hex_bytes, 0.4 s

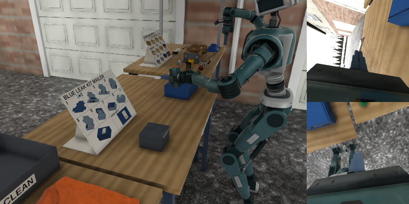R 511 347 1751, 0 100 1, 43 -1 90, 0. L 55 478 1399, -73 20 65, 15 98 -13, 0. Base. Camera 666, 0 42 91, 100 1 0

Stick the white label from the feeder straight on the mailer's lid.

800800800800800800FFDBD58557FF80170D7D1FF3800800800
